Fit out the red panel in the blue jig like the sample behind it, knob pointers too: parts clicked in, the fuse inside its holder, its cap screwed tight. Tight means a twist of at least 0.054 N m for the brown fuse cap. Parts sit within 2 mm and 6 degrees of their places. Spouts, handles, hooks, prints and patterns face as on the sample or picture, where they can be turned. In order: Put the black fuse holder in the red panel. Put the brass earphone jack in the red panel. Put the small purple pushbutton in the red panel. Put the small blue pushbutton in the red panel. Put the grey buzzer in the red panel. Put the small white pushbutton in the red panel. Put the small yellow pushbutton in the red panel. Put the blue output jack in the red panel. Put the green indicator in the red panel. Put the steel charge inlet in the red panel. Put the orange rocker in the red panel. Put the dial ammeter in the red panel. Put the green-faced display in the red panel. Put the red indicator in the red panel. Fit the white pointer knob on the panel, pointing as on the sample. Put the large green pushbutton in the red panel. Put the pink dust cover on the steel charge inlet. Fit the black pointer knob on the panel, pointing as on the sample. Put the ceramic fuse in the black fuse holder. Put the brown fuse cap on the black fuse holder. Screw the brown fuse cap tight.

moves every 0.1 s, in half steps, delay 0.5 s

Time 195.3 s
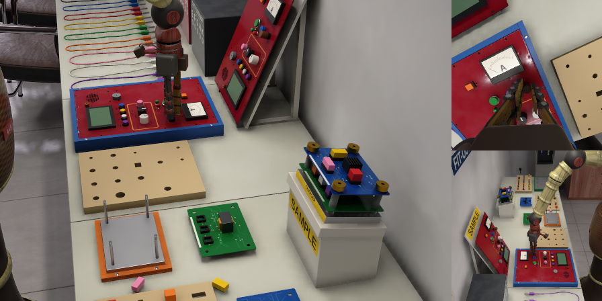C532 R468711635500600500464500407017e419551613

R497496499500608500500
R499496498500610500500
R499496498500606500500
R499496498500592500500
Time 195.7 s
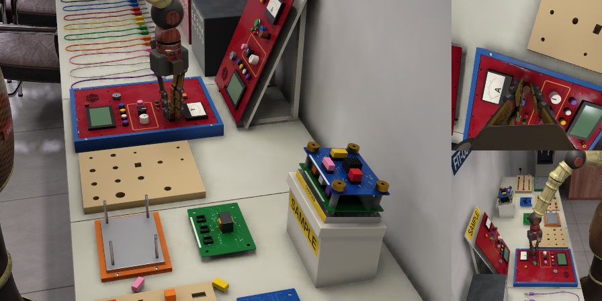C532 R468711635500600500407500463017e419551613

R499496498500574500510
R499496498500542500506
R499496498500514500500
hold
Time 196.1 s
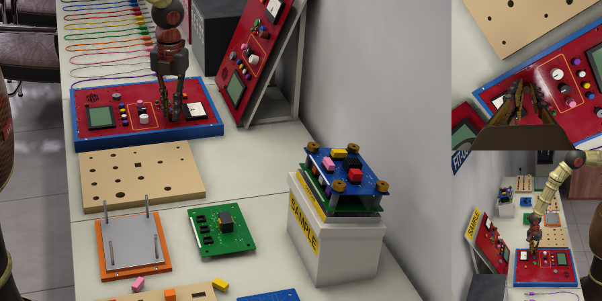C532 R468711635500600500410500543017e419551613

hold
R496498498
R496498498500494500500
R496496498500470500500
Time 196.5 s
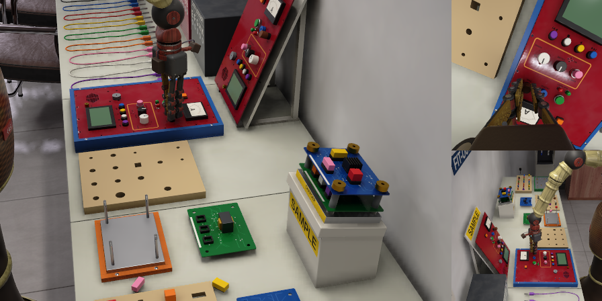C532 R469711635500600500437500577017e419552613

R496496498502442499500
R496496498502416499500
R498496497500398500500
R499496498500392500500
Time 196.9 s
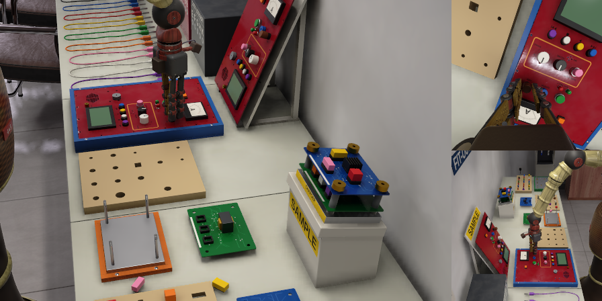C532 R469711635500600500437500578023e419552613

R499496498500392500500
R499496498500392500500
R499496498500392500500
R496496498500390500500
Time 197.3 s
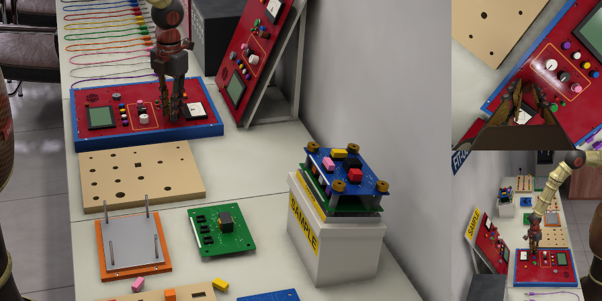C532 R468711635500600500412500547023e419551613

R496496498500390500500
R498496497500392500500
R499498498500392500500
R499498498500390500500
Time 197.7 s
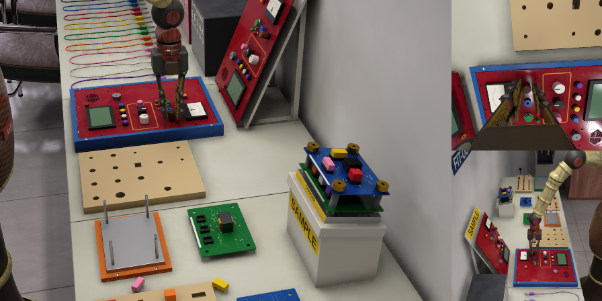C532 R469711635500600500405500467023e419551613

R499496498501390502500
R498496497501392502500
R498496497500392500500
R499496498502392499500
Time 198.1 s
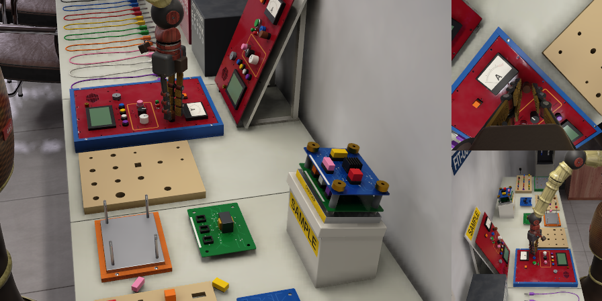C532 R468711635501600500460500408023e419551613

R497496499502392499500
R496496498500390500500
R499496498500390500500
R499496498500392500500
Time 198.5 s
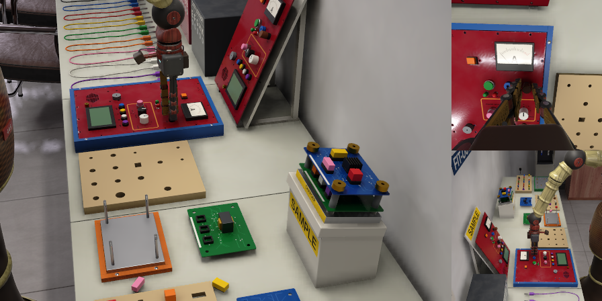C532 R469711635500600500549500413023e419552613

R499498498500394500500
R497496499500406500500
R497496499500426500500
R498496497502458499500
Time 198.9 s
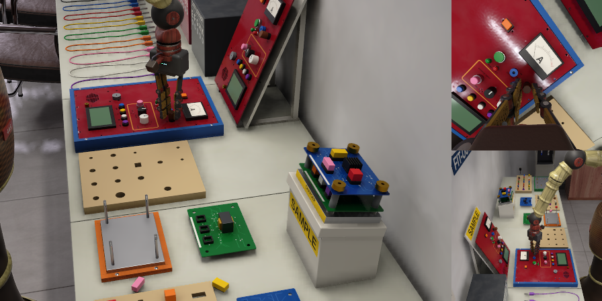C532 R468711635500600500597500477023e419552612

R498496497
hold
R497496499500500500491
hold
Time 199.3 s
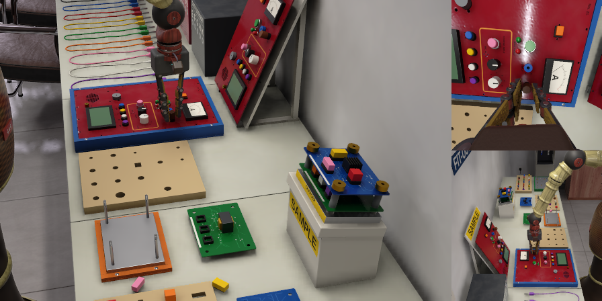C532 R469711635500600500587500549023e419552613

hold
hold
hold
hold
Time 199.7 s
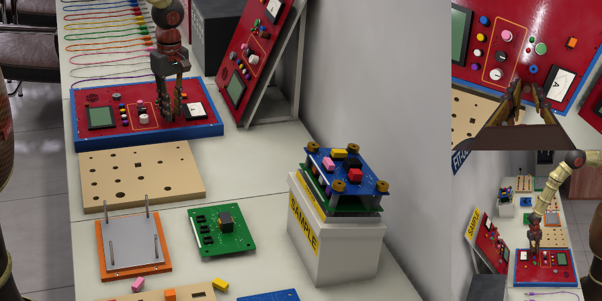C532 R469711635500600500581500559023e419552612

hold
R498496497500500500496
hold
hold
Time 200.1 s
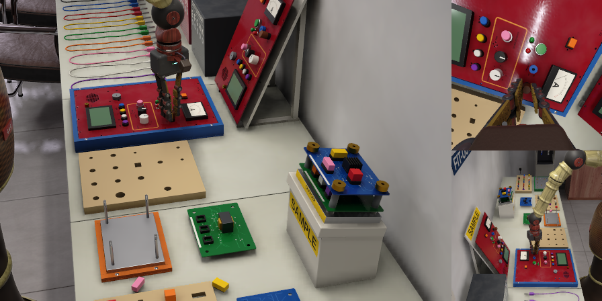C532 R469711635500600500581500559018e419552612

R498496497500530500500
R498496497499560498500
R498496497499582498500
R498496497500598500500
R498496497500604500500
R498496497500606500500
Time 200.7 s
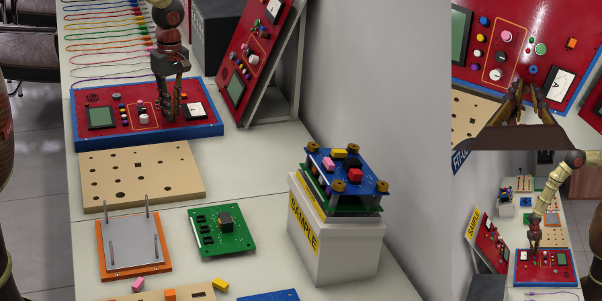C532 R469711635500600500582500557017e419552612

R496496498500606500500
R496496498500604500500
R496496498500604500500
R497496499500606500500
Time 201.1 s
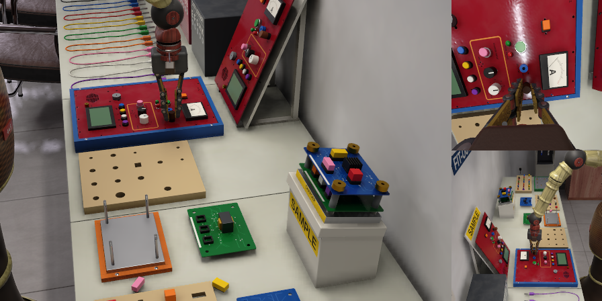C532 R469711635501600500600499495017e419552612

R497496499500606500500
R497496499500606500500
R497496499500606500500
R497496499500604500500
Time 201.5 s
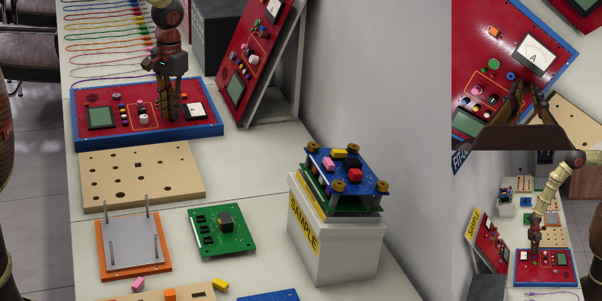C532 R469711635501600500566499425017e419551612

R497496499502604499500
R497496499502606499500
R497496499500606500500
R498496501500604500500
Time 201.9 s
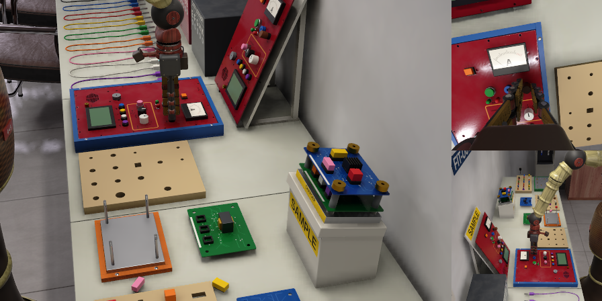C532 R469711635501600500492500400017e419552613

R498496501500604500500
R498496501502602499500
R498496501502590499500
R500496500500572500500
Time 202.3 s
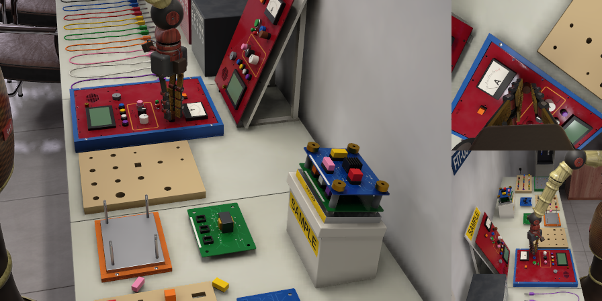C532 R468711635501600500423500436017e418552613

R500496500500542500500
R499496498502516499505
hold
hold
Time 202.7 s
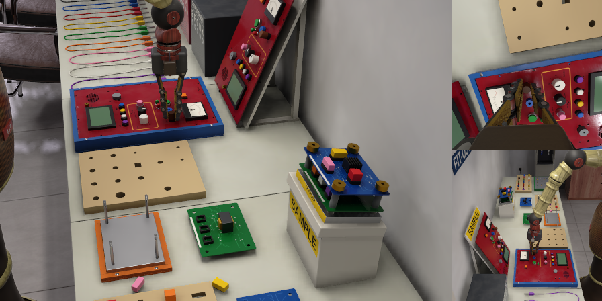C532 R468711635500600500400500498017e418552613

hold
hold
hold
hold
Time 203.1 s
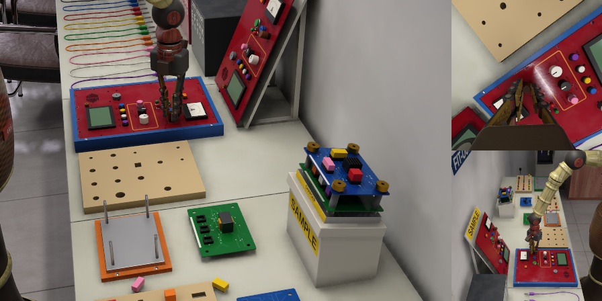C532 R468711635500600500405500532017e419552612

R499496498499500498510
R499496498499500498509
hold
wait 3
R497488499
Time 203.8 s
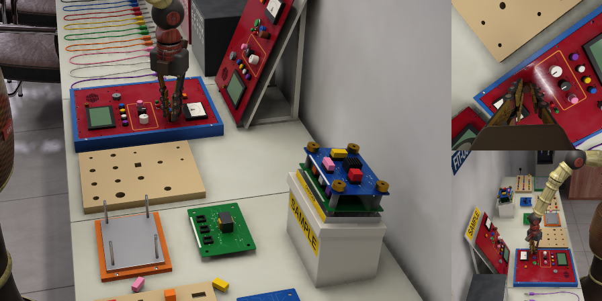C532 R468711635500600500405500532017e419552613

R497474499
R493452497
R487430495500498500500
R473416492500492500500
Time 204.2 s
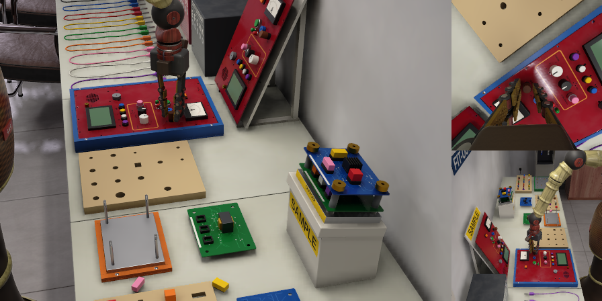C532 R469711635500600500405500532027e419552613

R456416489500486500500
R442428486498484501500
R439446485499484503500
R448464487499486503500
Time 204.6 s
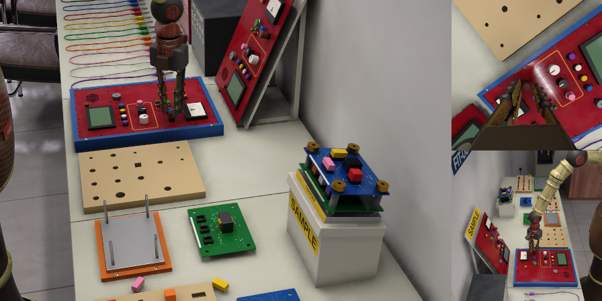C532 R468704635501600500405501532026e415544611

R462480490498488501500
R478488493
R491494497501498502500
R496496498
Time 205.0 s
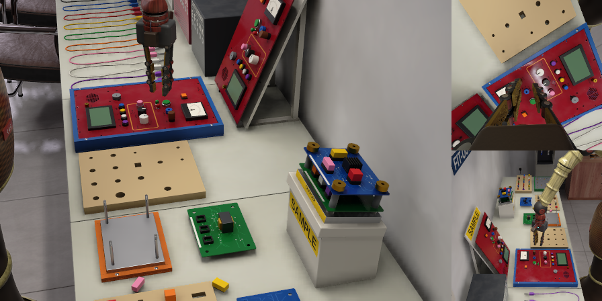C532 R458688633501600500403501523026e404530608

hold
hold
hold
hold
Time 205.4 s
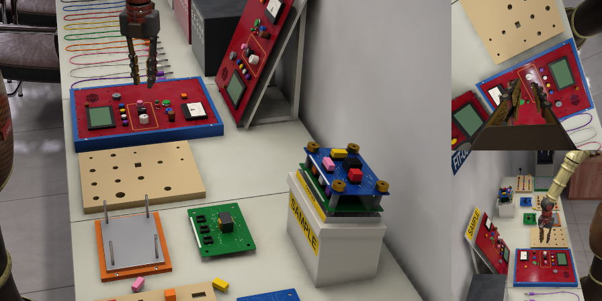C532 R451684631501600499401501516026e400526607

hold
hold
hold
hold
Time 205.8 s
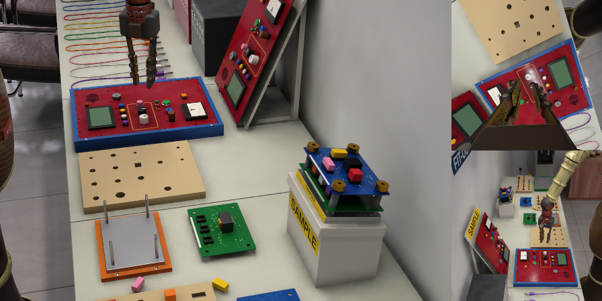C532 R451684631500600500401500516026e401526606

hold
hold
hold
hold
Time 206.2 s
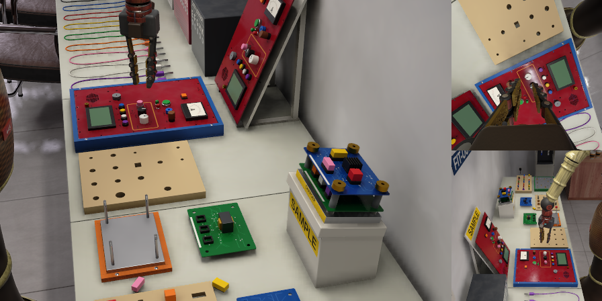C532 R451684631500600500401500516026e401526607

hold
hold
hold
hold
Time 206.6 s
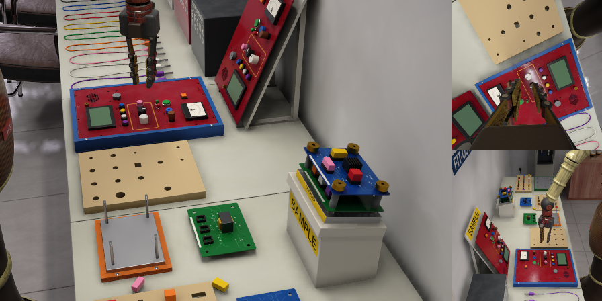C532 R451684631500600500401500516026e401526607

done
